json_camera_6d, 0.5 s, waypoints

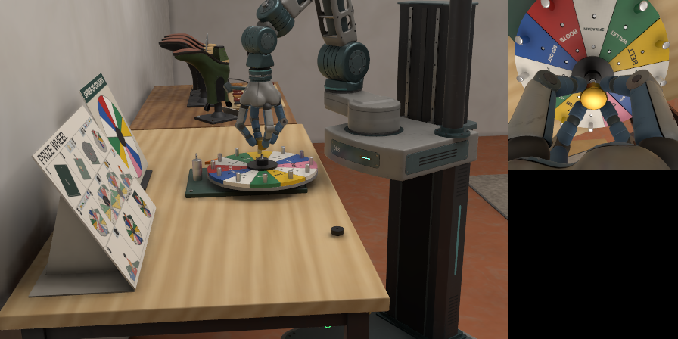R 21 -81 1692, 3 95 30, 94 -13 30, 34, tips 0 -26 157, 27 0 157, 0 27 157, -26 0 157. Base. Camera 552, -3 -95 -30
{"arm": {"position": [0.021, -0.081, 1.692], "rotation": [-0.329, -0.278, 0.902, 0.944, -0.129, 0.305], "gripper": 0.034, "thumb": [0.000, -0.026, 0.157], "index": [0.027, 0.000, 0.157], "middle": [0.000, 0.027, 0.157], "ring": [-0.026, 0.000, 0.157]}, "base": [0.000, 0.000, 0.000]}

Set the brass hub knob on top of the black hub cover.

{"arm": {"position": [0.020, -0.079, 1.693], "rotation": [-0.330, -0.274, 0.903, 0.943, -0.127, 0.307], "gripper": 0.019, "thumb": [0.000, -0.017, 0.153], "index": [0.013, 0.000, 0.151], "middle": [0.000, 0.014, 0.151], "ring": [-0.014, 0.000, 0.152]}, "base": [0.000, 0.000, 0.000]}
